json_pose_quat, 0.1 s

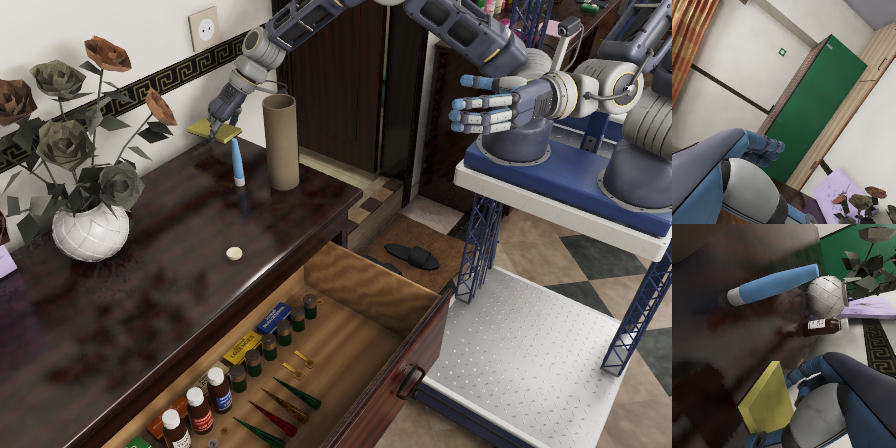R 542 -710 1012, -3 -41 -91, 100 2 -5, 37, tips 12 5 105, 13 72 105, 5 37 56, -8 34 51. L 657 -88 1344, 34 -94 -5, -94 -33 -8, 81, tips 13 10 103, 18 -89 104, 3 -89 105, -11 -90 102. Camera 1315 179 1697, -62 -45 -64, -59 81 0
{"right": {"position": [0.542, -0.710, 1.012], "rotation": [0.132, 0.681, 0.702, -0.162], "gripper": 0.037, "thumb": [0.012, 0.005, 0.105], "index": [0.013, 0.072, 0.105], "middle": [0.005, 0.037, 0.056], "ring": [-0.008, 0.034, 0.051]}, "left": {"position": [0.657, -0.088, 1.344], "rotation": [0.374, 0.575, -0.440, 0.579], "gripper": 0.081, "thumb": [0.013, 0.010, 0.103], "index": [0.018, -0.089, 0.104], "middle": [0.003, -0.089, 0.105], "ring": [-0.011, -0.090, 0.102]}}

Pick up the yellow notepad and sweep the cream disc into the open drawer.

{"right": {"position": [0.559, -0.687, 1.057], "rotation": [0.113, 0.652, 0.730, -0.170], "gripper": 0.022, "thumb": [0.013, 0.027, 0.102], "index": [0.014, 0.050, 0.103], "middle": [0.005, 0.037, 0.054], "ring": [-0.008, 0.035, 0.049]}, "left": {"position": [0.657, -0.087, 1.344], "rotation": [0.374, 0.575, -0.440, 0.580]}}
